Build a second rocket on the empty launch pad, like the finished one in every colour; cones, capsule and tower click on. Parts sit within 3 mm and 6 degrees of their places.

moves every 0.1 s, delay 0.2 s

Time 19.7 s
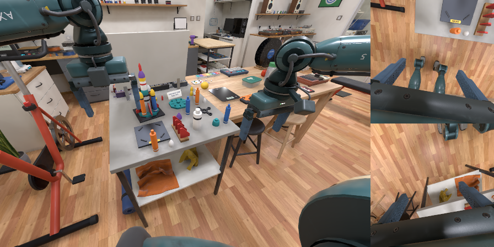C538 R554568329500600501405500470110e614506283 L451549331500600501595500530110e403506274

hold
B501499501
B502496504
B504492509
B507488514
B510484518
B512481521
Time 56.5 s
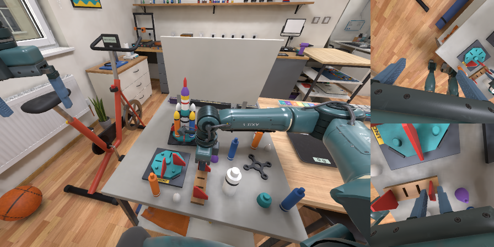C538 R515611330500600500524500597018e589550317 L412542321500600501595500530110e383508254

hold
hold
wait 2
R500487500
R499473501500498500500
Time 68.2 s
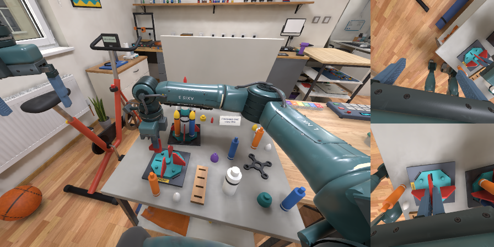C538 R473594339500600500516500599004e547542327 L412542321500600501595500530110e383508254

R500514500
hold
hold
hold
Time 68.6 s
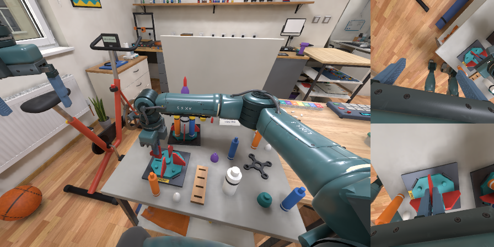C538 R472602340500600500523500597004e546547327 L412542320500600501595500530110e383508254

R500501499
R500502498500500501500
R500504498
R500504499
R499504499
R499504499
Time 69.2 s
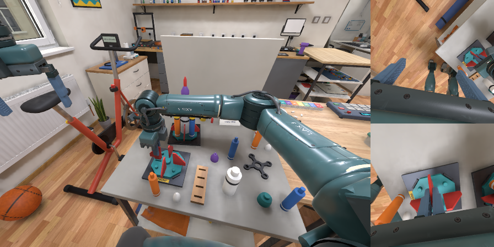C538 R472603339499600500523500597004e546548327 L412542321500600501595500530110e383508254

R500504500501500500500
R500504500
R500505500
R500505500
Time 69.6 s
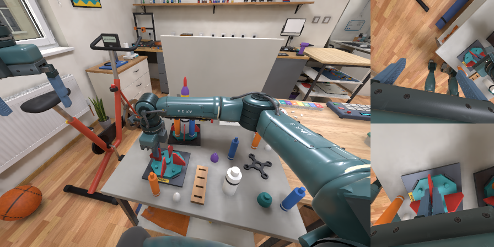C538 R472605339499600501523499597004e546549327 L412542320500600501595500530110e383508254

R500505500
R500504500
R500503500
R500502500
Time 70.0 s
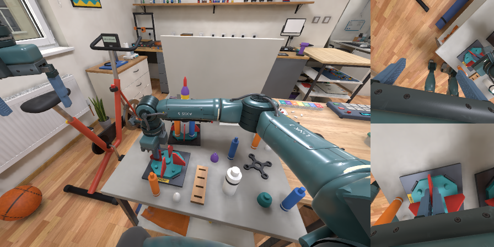C538 R472607339499600501523499597004e546550327 L412542321500600501595500530110e383508254

hold
hold
R500501500500500500513
hold
R500501500
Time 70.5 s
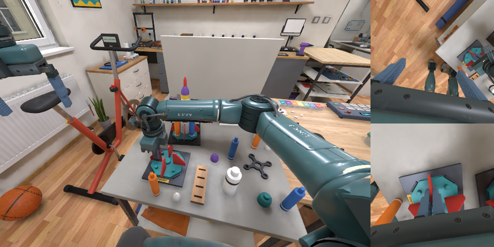C538 R472608339499600501522499597009e546550327 L412542321500600501595500530110e383508254

hold
R500494500
R500482500
R506470498500499500500
